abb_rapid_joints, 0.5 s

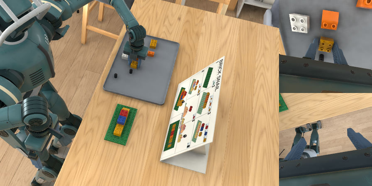R joints 2 124 25 107 -48 102 -151, 325 -354 326, 0 0 -100, 0 -100 0, 110. L joints 96 66 -107 109 -91 79 -50, 422 321 20, 0 0 -100, 100 -5 0, 38. Torso joints 432. Base. Camera 645 -718 1241, -10 58 -81, 96 28 8
T_ROB_R: MoveAbsJ [1.9,124.4,25.3,106.7,-48.4,101.7,-151.4], vmax, fine, tool0;
T_ROB_R: g_MoveTo 110.0;
T_ROB_L: MoveAbsJ [96.5,66.4,-107.0,109.3,-91.3,78.7,-50.2], vmax, fine, tool0;
T_ROB_L: g_MoveTo 37.8;
Set_torso [432.1];
Set_base [0.0,0.0,0.0];

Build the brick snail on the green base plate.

T_ROB_L: MoveAbsJ [97.1,66.5,-106.5,109.5,-90.8,79.6,-50.3], vmax, fine, tool0;
T_ROB_L: g_MoveTo 0.0;
Set_base [-0.2,0.1,0.0];
